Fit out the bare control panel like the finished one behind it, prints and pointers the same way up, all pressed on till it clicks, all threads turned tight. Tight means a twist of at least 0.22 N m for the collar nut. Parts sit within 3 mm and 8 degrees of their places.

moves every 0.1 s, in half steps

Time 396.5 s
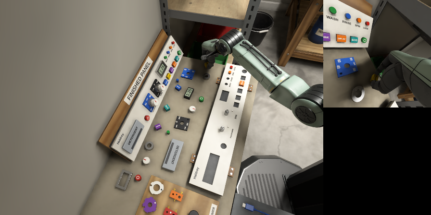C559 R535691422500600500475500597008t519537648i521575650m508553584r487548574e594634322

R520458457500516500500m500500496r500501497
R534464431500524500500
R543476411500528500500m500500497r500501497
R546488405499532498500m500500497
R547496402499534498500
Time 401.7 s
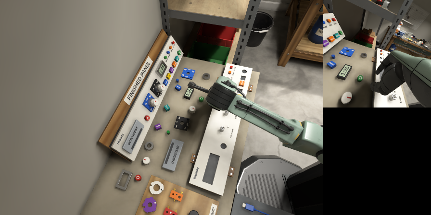C559 R533682366484598514561499579017t519531648i520581650m508553589r487548580e602642293

R396500485515524519500
R396502485515524516500
R396502485515524516500
R399502486515524516500
R407504488514522515500
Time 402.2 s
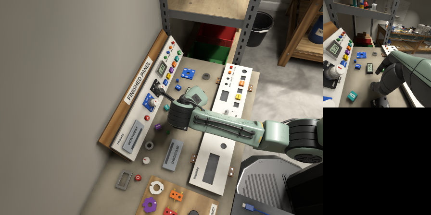C559 R504682363475591533578499562017t519531648i520581650m508553589r487548580e579635297

R418506490515520512500
R433510491513516509500
R447514491510512508500
R462516493506508506500
R479518497502504503500
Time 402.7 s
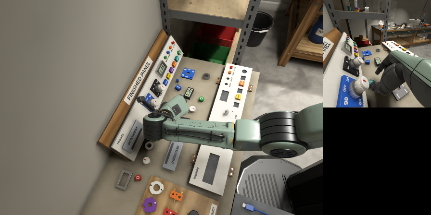C559 R485685361474584548587499550017t519531648i520581650m508553589r487548580e559624298

R490518499
R497514499
R500508500
hold
hold
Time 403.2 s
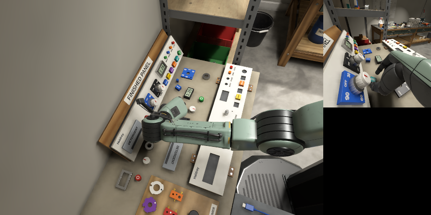C559 R485688361473584547587500549017t519531648i520581650m508553589r487548580e556622298

R497514507500502500500
R493526511500504500500
R493520511500504500500
R495512508t500501500i500498500
R499506503t500504500i501494500
